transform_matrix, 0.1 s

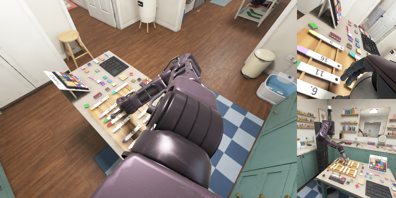R 376 -335 55, 6 3 -100, 81 -59 3, 26, tips 12 20 105, 20 59 106, 5 59 105, -8 33 55, -18 33 50. Base. Head -64 56. Camera 82 -66 705, 24 -50 -83, -90 -44 0
matrix: 0.585 0.809 0.056 0.376 0.809 -0.587 0.027 -0.335 0.055 0.029 -0.998 0.055; gripper: 0.026; thumb: 0.012 0.020 0.105; index: 0.020 0.059 0.106; middle: 0.005 0.059 0.105; ring: -0.008 0.033 0.055; little: -0.018 0.033 0.050
base: 0.000 0.000 0.000
head: -1.121 0.976

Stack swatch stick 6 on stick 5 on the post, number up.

matrix: 0.443 0.895 0.050 0.384 0.895 -0.445 0.037 -0.303 0.055 0.028 -0.998 0.038
head: -1.119 0.976
